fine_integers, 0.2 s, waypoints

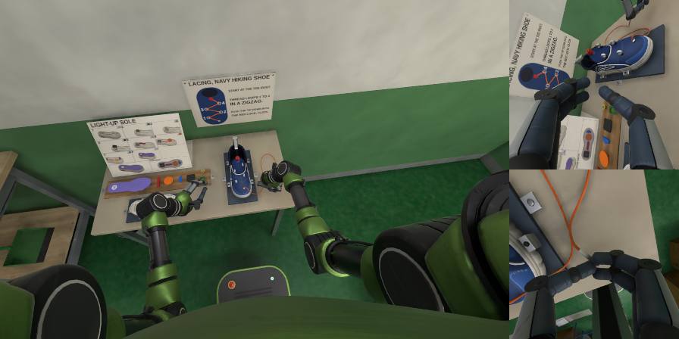R 525 -145 49, 6 -5 -100, -32 -95 3, 0, tips 0 -6 128, 12 6 131, -12 4 129. L 502 152 203, 72 -58 -39, -52 -6 -85, 12, tips 0 15 145, 12 -14 147, -12 -14 147. Base. Head -8 60. Camera 99 -9 1003, 49 -7 -87, -14 -99 0
52451,-14476,4856,30603,-4944,1093,0,0,-626,12787,1152,608,13059,-1152,428,12913,50170,15227,20311,-14339,19368,-15465,1238,0,1526,14516,1151,-1422,14683,-1152,-1422,14683,0,0,0,-1375,10471

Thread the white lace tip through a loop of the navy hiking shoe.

52681,-14214,5801,30398,-2211,2460,0,0,-520,12701,1151,244,12835,-1151,421,12875,50341,13409,19286,-14833,18744,-16172,1273,0,1531,14562,1151,-1457,14695,-1151,-1457,14695,0,22,1,-1366,10471
